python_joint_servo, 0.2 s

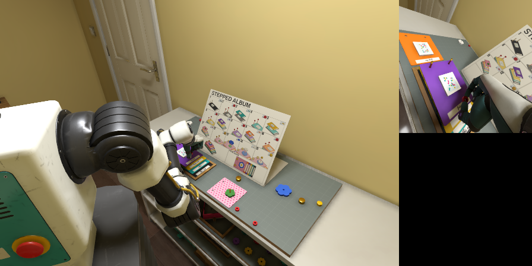R joints 10 14 90 -5 -69 32, 495 -367 869, -1 0 -100, 87 -50 -1, 4, tips 17 33 106, 19 60 108, 7 44 66, -10 42 58, -22 41 53. Torso joints 440. Base. Camera -358 -252 1558, 82 -15 -56, -24 -97 -8
arm.servo_j([0.181, 0.239, 1.571, -0.091, -1.197, 0.556])
arm.gripper.move(0.004)
arm.move_thumb(0.017, 0.033, 0.106)
arm.move_index(0.019, 0.060, 0.108)
arm.move_middle(0.007, 0.044, 0.066)
arm.move_ring(-0.010, 0.042, 0.058)
arm.move_little(-0.022, 0.041, 0.053)
torso.move(0.440)
base.move(0.000, 0.000, 0.000)

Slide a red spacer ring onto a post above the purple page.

arm.servo_j([0.374, 0.163, 1.350, -0.163, -1.157, 0.529])
arm.gripper.move(0.000)
arm.move_thumb(0.018, 0.035, 0.105)
arm.move_index(0.019, 0.057, 0.107)
arm.move_middle(0.007, 0.044, 0.067)
arm.move_ring(-0.010, 0.041, 0.059)
arm.move_little(-0.021, 0.041, 0.053)
